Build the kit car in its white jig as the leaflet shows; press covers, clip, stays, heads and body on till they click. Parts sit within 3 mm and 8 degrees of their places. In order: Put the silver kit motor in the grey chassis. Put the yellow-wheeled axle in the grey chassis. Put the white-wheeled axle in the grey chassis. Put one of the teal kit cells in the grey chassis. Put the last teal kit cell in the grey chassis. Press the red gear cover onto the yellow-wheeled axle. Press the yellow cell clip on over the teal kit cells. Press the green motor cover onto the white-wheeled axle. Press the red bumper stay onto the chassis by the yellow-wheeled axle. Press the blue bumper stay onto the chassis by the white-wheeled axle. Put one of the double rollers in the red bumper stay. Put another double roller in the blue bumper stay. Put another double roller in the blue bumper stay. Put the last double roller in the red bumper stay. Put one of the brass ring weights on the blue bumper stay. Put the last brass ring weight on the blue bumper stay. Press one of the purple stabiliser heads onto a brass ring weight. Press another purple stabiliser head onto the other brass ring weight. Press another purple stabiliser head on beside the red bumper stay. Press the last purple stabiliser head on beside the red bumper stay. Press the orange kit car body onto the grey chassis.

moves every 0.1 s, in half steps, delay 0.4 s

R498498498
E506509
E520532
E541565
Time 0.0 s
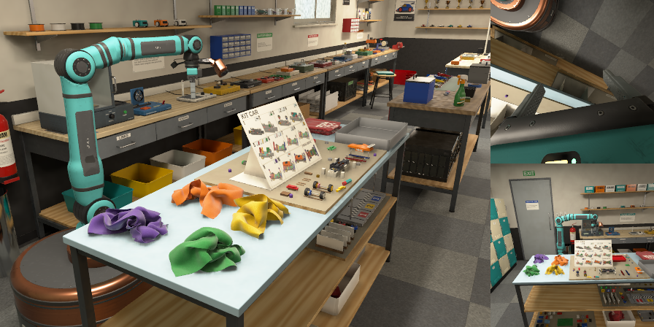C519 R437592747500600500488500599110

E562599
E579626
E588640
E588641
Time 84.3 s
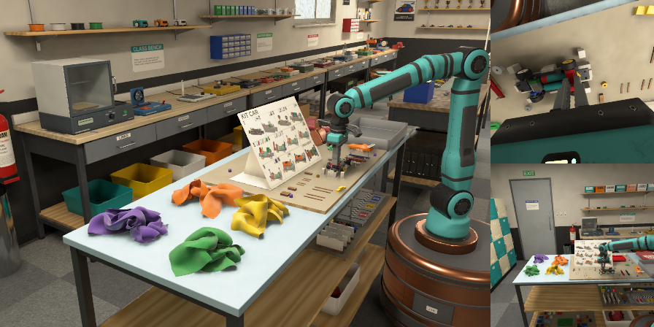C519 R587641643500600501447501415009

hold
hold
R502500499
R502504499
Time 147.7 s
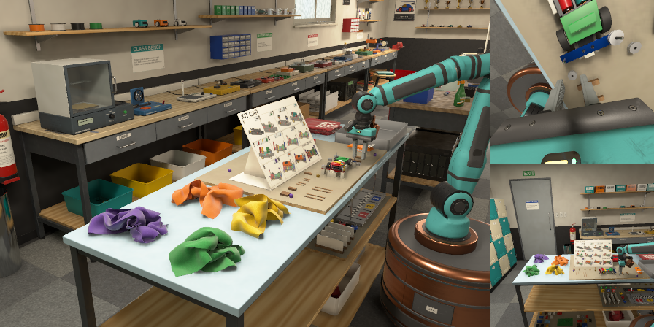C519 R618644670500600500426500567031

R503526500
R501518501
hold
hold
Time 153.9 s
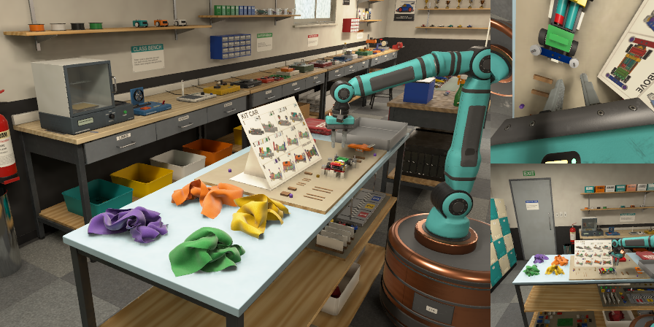C519 R595635679501600499400501494031

hold
R502502501
hold
hold
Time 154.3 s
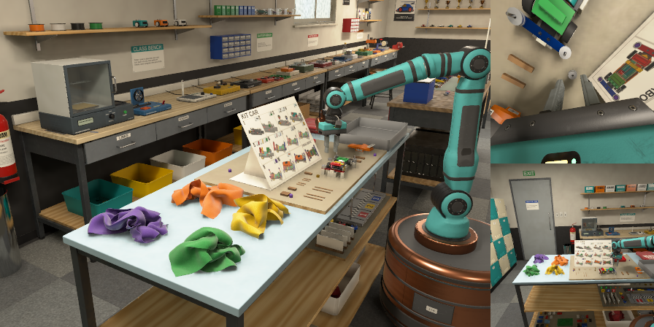C519 R591643685500600500405500470031

hold
R500512500
R500526500499500502500
R502536501
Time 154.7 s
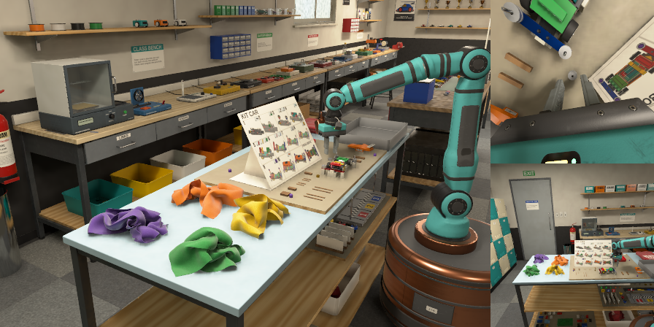C519 R591644685501600500405501469031

R503534499
R503528499
R503518499
hold
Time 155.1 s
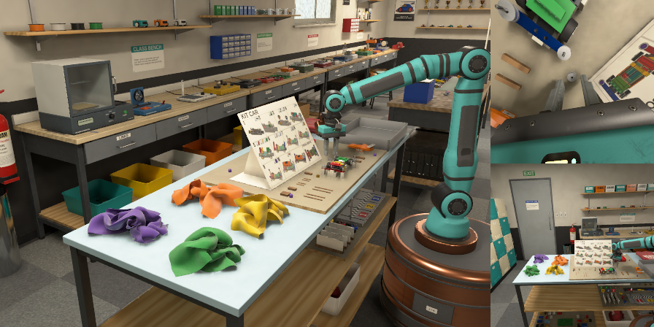C519 R590646685500600500405500469031

hold
R502500501
hold
hold
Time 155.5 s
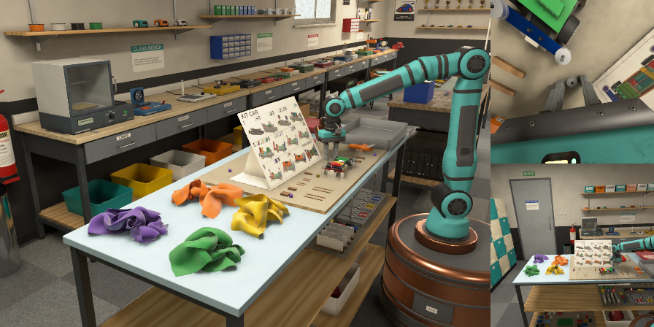C519 R591651685500600500405500469031

R501498498500500500468
hold
hold
R502498501
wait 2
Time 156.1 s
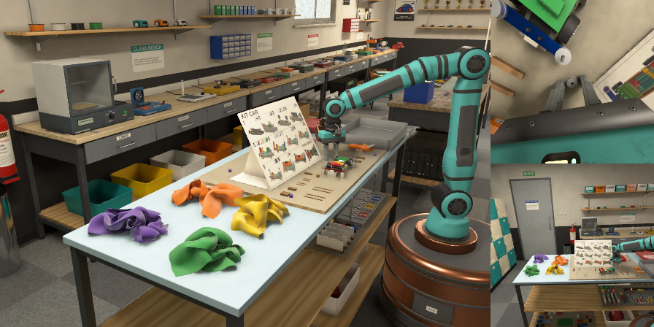C519 R591651685500600500405500469025

R502486501
R503472499
R502446492
R503424478
R504416449500502500500
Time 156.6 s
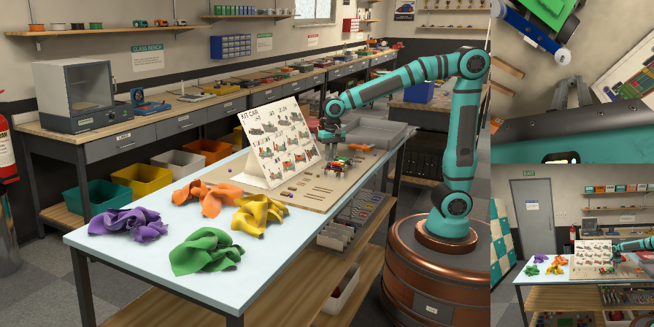C519 R591651685500600500405500469017

R505420420500504500500
R505434392500506500500
R505450376500506500500
R506468368498506499500
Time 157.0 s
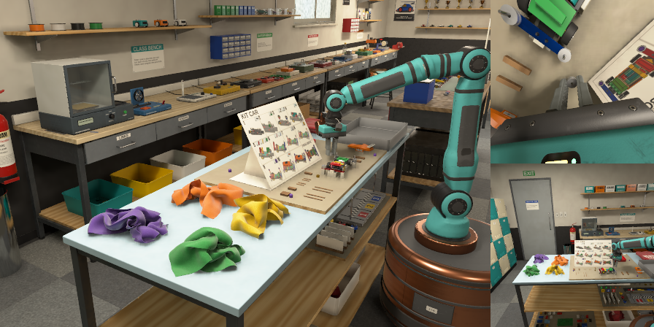C519 R591643683500600500405500469017

R506480364498506499500
R506492362498506499500
R506502365498506499500
R507516373498506499500
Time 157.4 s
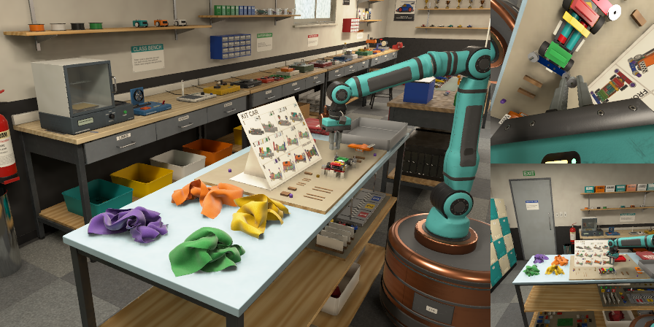C519 R591633667500600501404500472017

R506526390498506500500
R506532419
R504532448
R502524472
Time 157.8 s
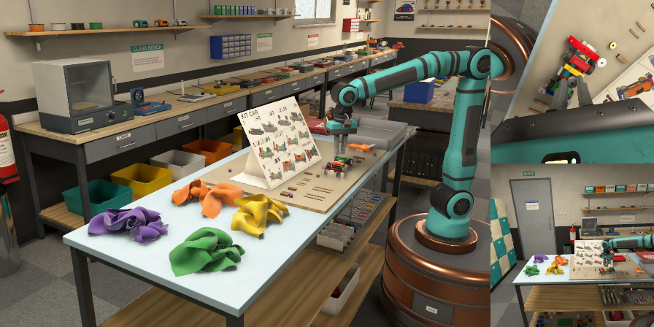C519 R592632646500600501403500475017

R503514488
R501506496
hold
hold
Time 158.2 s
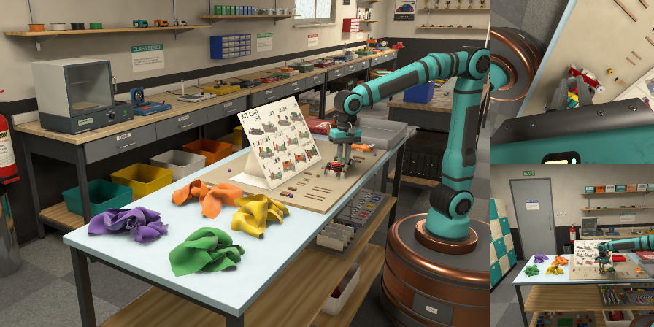C519 R592637633500600500403500478017

hold
R502498500
hold
hold
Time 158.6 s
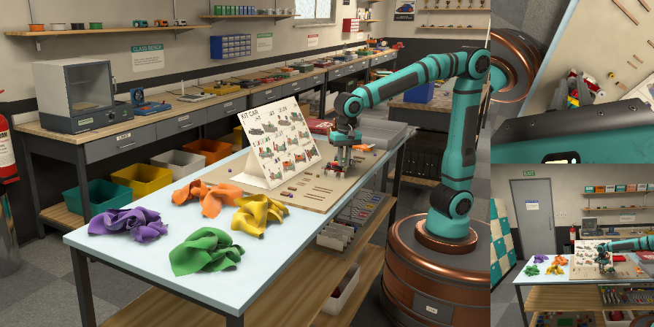C519 R592638632500600500403500478017

R502504500
R502512502
R502516502
R502516502
R502516502
R502516502
R502516500
R502514500
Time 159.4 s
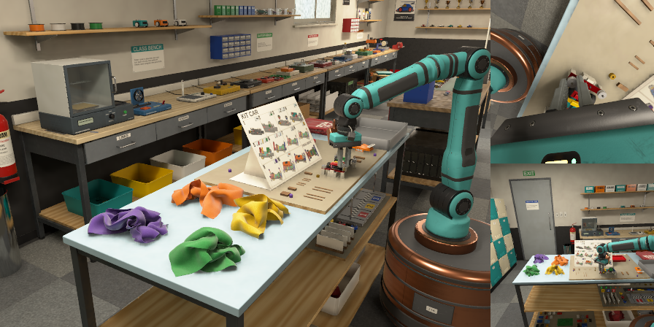C519 R592640632500600500403500478017

R502510500
hold
hold
hold
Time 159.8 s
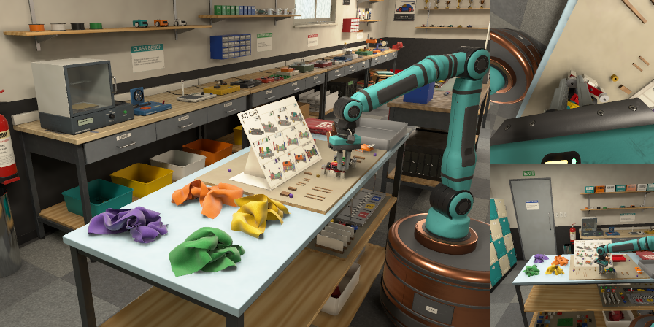C519 R592643632500600500403500478017

R502498500500500500510
R502498500500500500508
hold
hold
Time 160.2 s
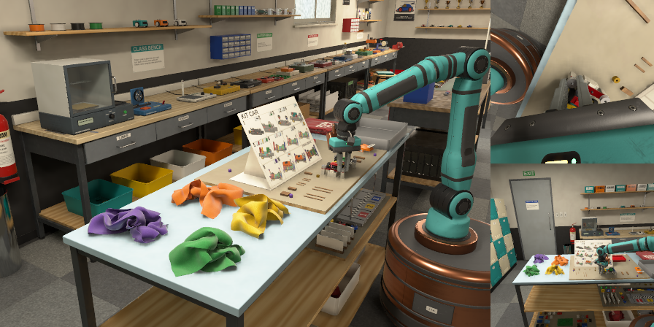C519 R592644632500600500403500478017

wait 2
R502486500
R501468504
R500442516500498500500
R500424537500494500500
